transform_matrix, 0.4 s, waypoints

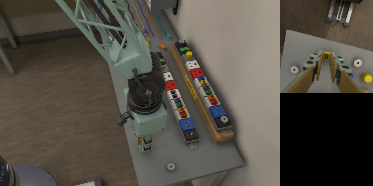R 649 -85 51, 1 0 -100, -11 99 0, 18. Base. Camera 532 -459 817, 16 60 -78, 97 -25 1
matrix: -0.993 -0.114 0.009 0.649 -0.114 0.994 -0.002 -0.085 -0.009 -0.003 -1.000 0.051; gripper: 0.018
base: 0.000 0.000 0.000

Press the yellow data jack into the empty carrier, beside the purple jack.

matrix: -0.800 -0.600 0.002 0.715 -0.600 0.800 -0.001 -0.018 -0.002 -0.002 -1.000 0.088; gripper: 0.010
